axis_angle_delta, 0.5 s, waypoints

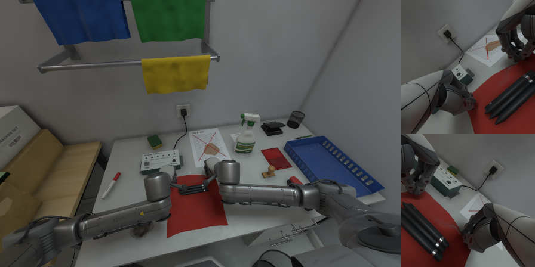R 507 -139 763, 3 0 -100, 99 14 3, 0, tips 19 51 131, 25 60 135, 6 58 134, -11 55 132. L 505 43 765, 4 0 -100, -99 13 -4, 0, tips 18 -48 134, 26 -55 136, 8 -51 135, -11 -52 131. Base. Head -11 43. Camera 136 -17 1413, 72 -15 -68, -20 -98 0

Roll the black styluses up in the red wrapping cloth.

right position: 0.0 0.0 0.2; rotation: -0.55 0.83 0.09 0.1; thumb: 0.1 1.8 -0.9; index: -0.3 -1.4 -0.6; middle: 0.0 -0.6 -0.3; ring: 0.0 0.0 0.0
left position: 0.0 0.1 0.1; rotation: 0.32 0.95 0.04 0.6; thumb: 0.1 -1.2 -0.5; index: -0.3 0.6 -0.3; middle: -0.1 -0.1 -0.2; ring: 0.0 -0.3 0.0
base: 0.0 0.0 0.0
